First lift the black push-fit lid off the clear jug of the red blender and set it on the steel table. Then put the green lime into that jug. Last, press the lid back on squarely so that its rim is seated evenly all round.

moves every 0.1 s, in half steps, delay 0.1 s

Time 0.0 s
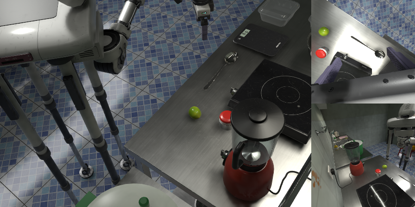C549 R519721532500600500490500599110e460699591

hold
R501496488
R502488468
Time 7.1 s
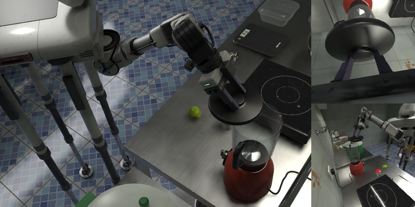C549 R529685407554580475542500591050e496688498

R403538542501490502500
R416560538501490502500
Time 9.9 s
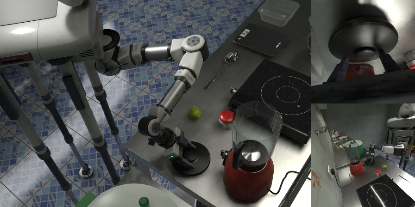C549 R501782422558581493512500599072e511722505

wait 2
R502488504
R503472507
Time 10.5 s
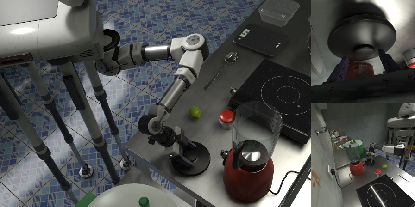C549 R501779423558581493512500599072e511719508

R509456551504518522500
R508466563507524532493e502510610
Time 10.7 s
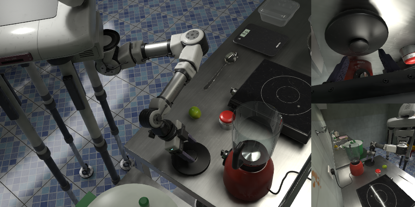C549 R502773429551585490519500598072e511718517

R508474572510530540500e498528612
R507482574513532540500
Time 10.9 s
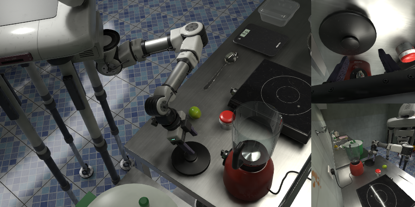C549 R503770434542590489526500597072e511720528

R508488578515532540500
R509494580516530539500
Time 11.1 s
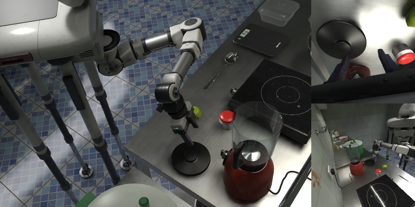C549 R503769442527596489537500593065e510723538

R510496582520532537500e486516562
R510498582522532536500e482490551
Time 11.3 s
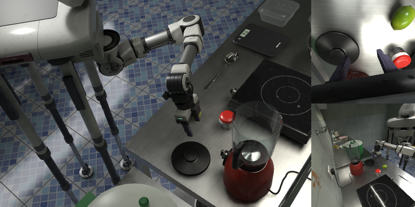C549 R505768452509599494550500587065e509726545

R508500578522530532500e480470543
R510500573522526527500e479454535
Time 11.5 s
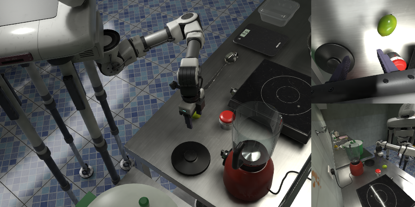C549 R506768459500600500557500582065e506723550

R511500565517520521500e477454531
R512500557511512513500e476458529
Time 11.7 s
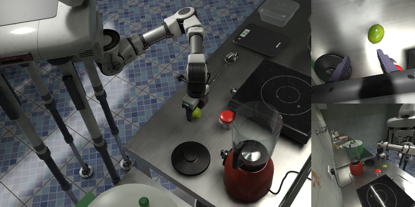C549 R507768468490599508565500576065e504718553

R509500547507506505500e481476529
R507502537e486494527
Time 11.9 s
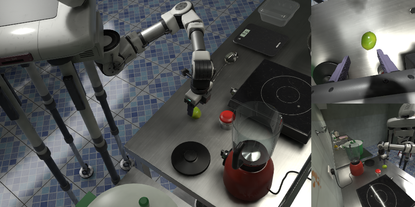C549 R508768472487599511567501574065e502715556

R506502522e492498515
R503500507500500500500
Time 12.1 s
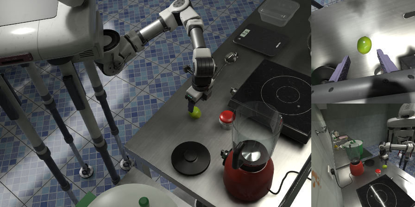C549 R508768475487598512567500574065e501715558

R500500500
hold
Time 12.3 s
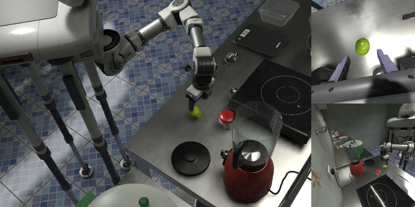C549 R509768475487598512567500574065e501715558

hold
hold
R497518499
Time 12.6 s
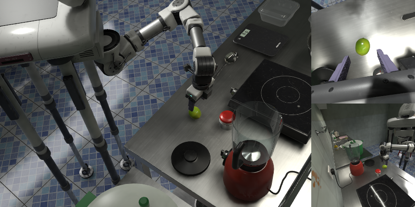C549 R509768475487599512567500574065e501715558

R496536500
R494554501
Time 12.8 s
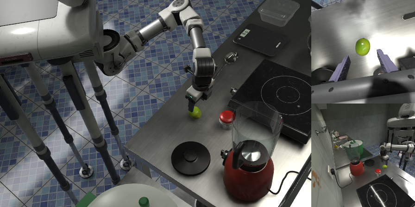C549 R508772475487598512567500574065e501717559

R493560503
R492558506
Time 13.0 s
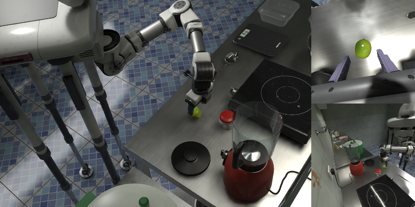C549 R507778476487598512567500574065e502720559

R494550505
R495540504
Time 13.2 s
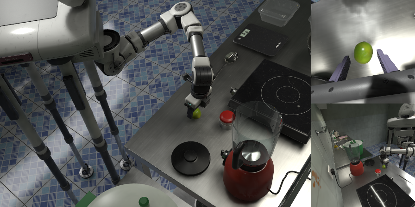C549 R507784476487598512567500574065e502722560

R495530503
R496516502
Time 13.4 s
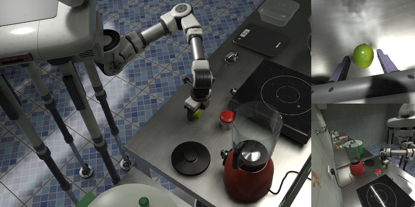C549 R506787477487598512567500574065e502724560

hold
hold
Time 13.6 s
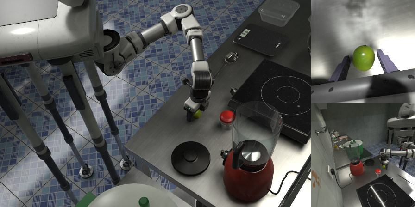C549 R506787477487598512567500574065e502724560

R502498499500500500476
hold
R500500500
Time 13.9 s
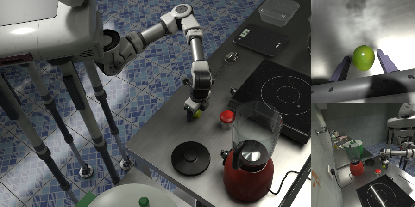C549 R506787477487598512567500574065e502724560

hold
hold
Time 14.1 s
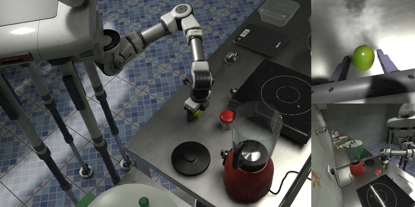C549 R506787477487598512567500574053e502724560

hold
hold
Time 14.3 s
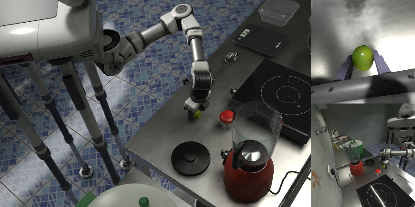C549 R506787477487598512567500574046e502724560

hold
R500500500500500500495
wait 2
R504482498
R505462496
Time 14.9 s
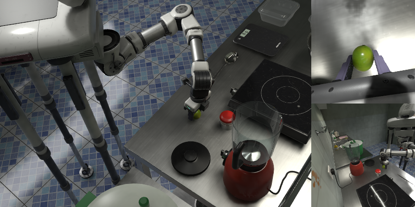C549 R506786477487598512567500574045e502724560

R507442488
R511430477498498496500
